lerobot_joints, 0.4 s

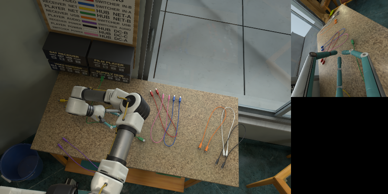R joints 92 16 -122 90 -110 108 147, 492 -230 149, 12 -80 -59, -27 55 -79, 17, tips 0 -15 199, 13 8 199, -13 7 200. Torso joints 450. Base. Camera 14 -292 1419, 45 -3 -89, 11 -99 8
{"j1.pos": 91.5, "j2.pos": 15.9, "j3.pos": -122.4, "j4.pos": 89.8, "j5.pos": -109.8, "j6.pos": 108.0, "j7.pos": 147.1, "grip.pos": 10, "thumb_x.pos": 0.0, "thumb_y.pos": -14.8, "thumb_z.pos": 199.3, "index_x.pos": 12.8, "index_y.pos": 7.9, "index_z.pos": 198.9, "middle_x.pos": -12.9, "middle_y.pos": 7.4, "middle_z.pos": 199.6, "t1.pos": 449.9, "forward.pos": 0.0, "left.pos": 0.0, "turn_left.pos": 0.0}

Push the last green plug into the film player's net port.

{"j1.pos": 87.0, "j2.pos": 20.5, "j3.pos": -120.7, "j4.pos": 82.2, "j5.pos": -106.3, "j6.pos": 105.6, "j7.pos": 156.9, "grip.pos": 10, "thumb_x.pos": 0.0, "thumb_y.pos": -14.8, "thumb_z.pos": 199.3, "index_x.pos": 13.2, "index_y.pos": 7.7, "index_z.pos": 198.9, "middle_x.pos": -12.9, "middle_y.pos": 7.1, "middle_z.pos": 199.0, "t1.pos": 451.4, "forward.pos": 0.1, "left.pos": 0.1, "turn_left.pos": 0.0}
